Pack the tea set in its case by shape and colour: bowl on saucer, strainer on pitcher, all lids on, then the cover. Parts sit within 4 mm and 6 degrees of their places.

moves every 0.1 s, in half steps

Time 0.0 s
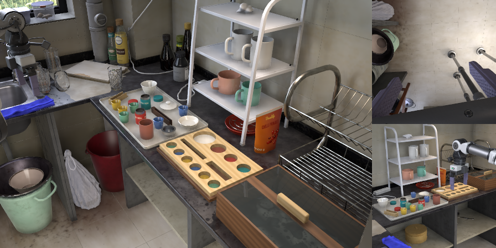C531 R366632528500600500568500427110e300588467

hold
B503502499
B510506496
B521512492
B531517488
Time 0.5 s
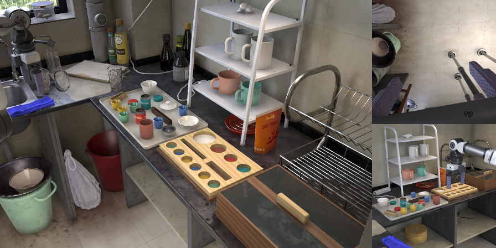C531 R370632534500600500567500426110e303588472

B540522485
B548526482
B553529480
B556531479
B558532479
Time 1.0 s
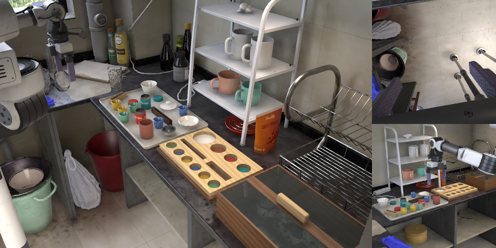C531 R391632561500600500562500421110e319588502

B557531479
B554529479
B550527481
B543524484
B535520487
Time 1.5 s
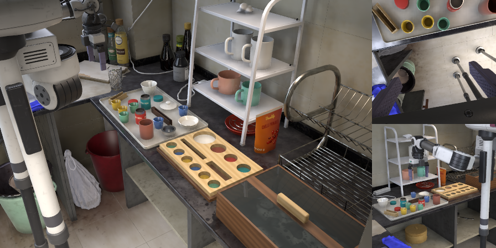C531 R414633586500600500556500417110e338588533

B526515490
B516509494
hold
hold
R501498497500500500490 B500500500
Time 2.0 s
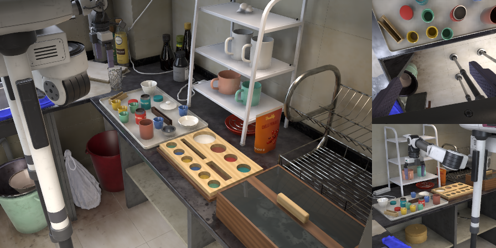C531 R418632590500600500555500416110e344588541

R521508497500496500500
R544518494500492500500
R567526487500486500500
R587532482500480500500
R600538483500476500500e557492554
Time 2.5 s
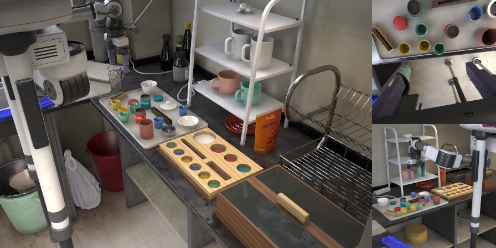C531 R435639587500600499565500424100e351588549

R602542482500474500500
R601542480500472500500
R602544482501470497500
R600546483501470497500
R599546483500472500500e584504546
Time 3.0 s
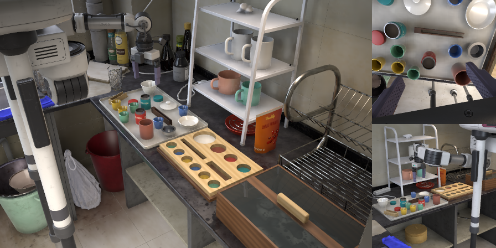C531 R462651582500600499583500444100e371589564

R599548483500472500500
R598552482502472499500
R593558482501474497500
R591562482499476498500
R586568485500480500500e586534523
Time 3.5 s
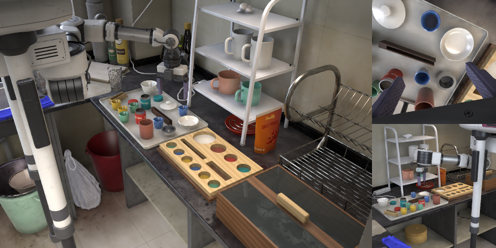C531 R488666577500600499594500465100e396595574

R581574488502482499500e581536516
R562574490501486497500e562538510
R543572493499492498500
R523556498500496500500
R511538499
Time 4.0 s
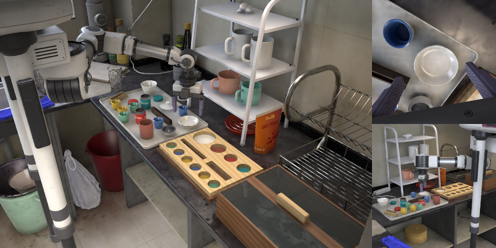C531 R501684575499600499597501474100e412604577

R502520499
hold
hold
hold
R501516497499500498500
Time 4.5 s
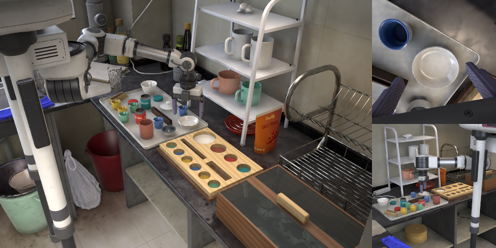C531 R501686575500600500596500474100e412606577

R502530495
R503534496
R502526499e504506500
R500514500500498500500
hold
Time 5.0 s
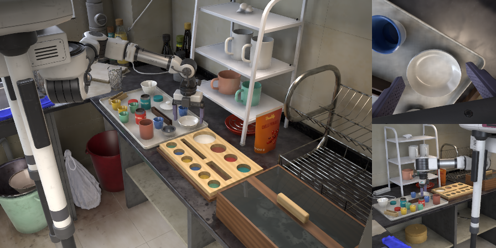C531 R501692574500600499597499474100e413609577

hold
R500500500500500500460
R500500500500500500460
R500500500500500500460
hold
R500500500500500500460
R500500500500500500460
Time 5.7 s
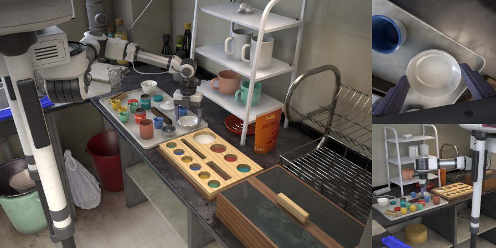C531 R501692574500600499597499475082e413609577

R500500500500500500490
R500500500500500500490
R500500500500500500490
R500498500
R500494500
R500482500
R499466498
R504442489
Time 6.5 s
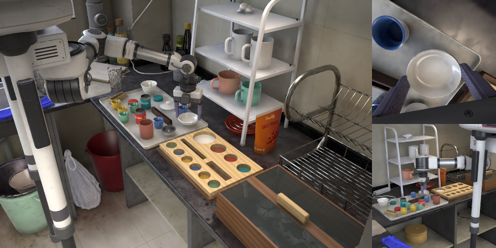C531 R501687574500600499597499475082e412608577

R512426474
R521432452e517462498
R531446432e532468498
R538468417e549478496
R540488412e556492495
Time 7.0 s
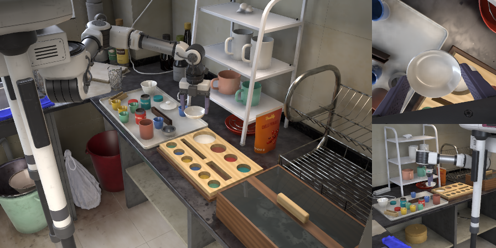C531 R508673557500600499597500475082e419599576

R540506412e557502495
R538516417e563512492
R530532434e552518493
R519542457e533520495
R510540480
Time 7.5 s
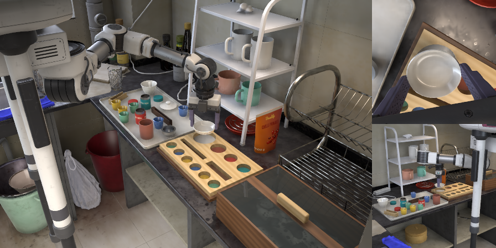C531 R516680540500600499597500475082e433602575

R504530494
R500516500
hold
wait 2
R500500500
R499504498500502500500
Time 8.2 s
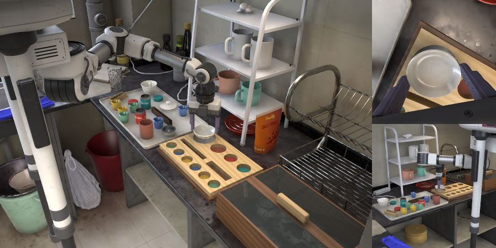C531 R516683540500600499597499474082e434605574

R501510497
R501510497
R500510500
R500510500
R500510500
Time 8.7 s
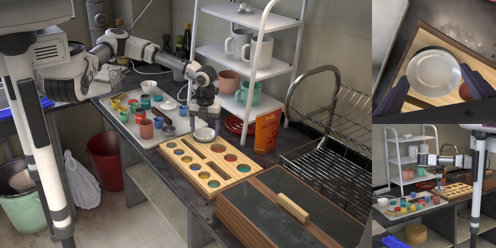C531 R516686539500600499596499474082e434606574

R500508500
R500508500
R500510500
R500510500
R500510500
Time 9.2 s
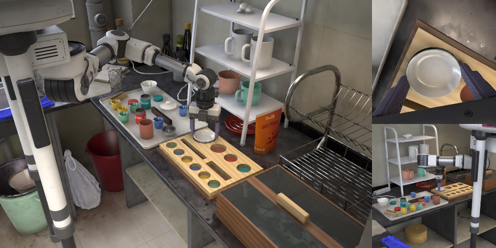C531 R516689539500600499596499474082e434608574

R500508500
hold
hold
hold
R501500502500500500513
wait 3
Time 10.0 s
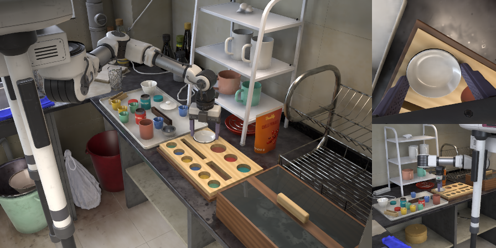C531 R516690540500600499596499474092e435609574

hold
hold
R500498500
R500496500
R498486501
R498472501
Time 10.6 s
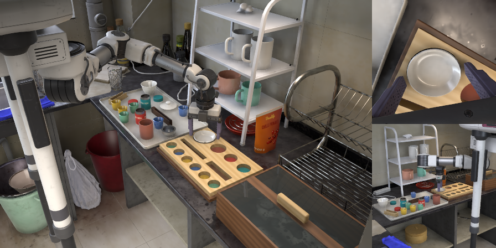C531 R516688540500600499596499474095e434608574

R494452510e486464502
R483430524
R471424545
R462438567
R453460583e434474505
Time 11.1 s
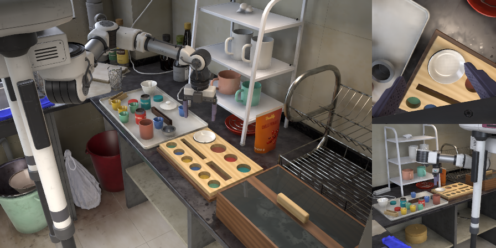C531 R511672549501600499596499474095e424599576

R450476589
R449486591
R447494592
R445498593e443496497
R445500593
